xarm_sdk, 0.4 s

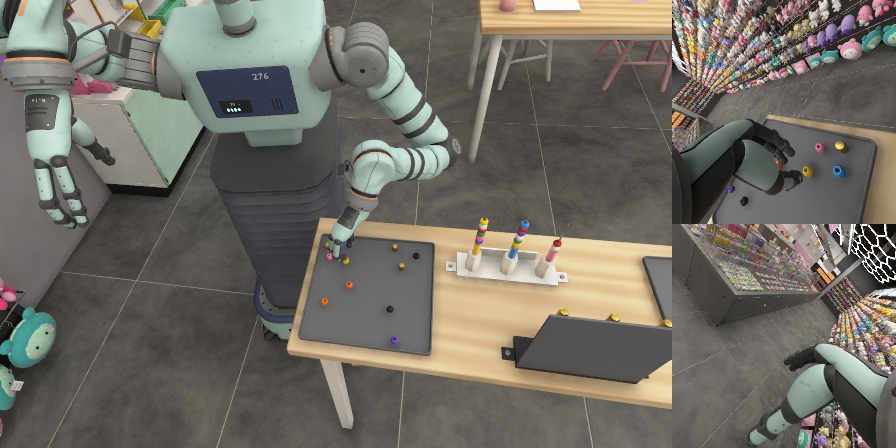R 527 -84 1250, 0 0 -100, 100 0 0, 81, tips 13 -10 103, 18 89 104, 3 90 105. L 352 187 855, 0 0 -100, -82 58 0, 18, tips 13 -24 104, 20 -55 106, 5 -54 105. Base. Camera 866 248 1592, -62 -9 -78, -3 100 -9
right.set_servo_cartesian([527.3, -84.5, 1250.4, -180.0, -0.2, 90.0])
right.set_gripper_position(850)
right.move_thumb(12.6, -10.3, 103.3)
right.move_index(17.8, 89.0, 104.3)
right.move_middle(3.4, 89.6, 105.3)
left.set_servo_cartesian([352.0, 187.0, 854.6, 179.9, 0.0, -125.1])
left.set_gripper_position(191)
left.move_thumb(12.9, -24.0, 104.3)
left.move_index(20.4, -54.8, 105.7)
left.move_middle(5.1, -54.5, 105.5)
base.move(0.0, 0.0, 0.0)

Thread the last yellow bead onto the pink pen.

right.set_servo_cartesian([527.2, -84.6, 1250.4, -180.0, -0.1, 90.0])
left.set_servo_cartesian([353.3, 186.6, 828.7, 180.1, 0.0, -138.4])
left.move_index(20.4, -55.4, 105.7)
left.move_middle(5.1, -54.5, 105.4)
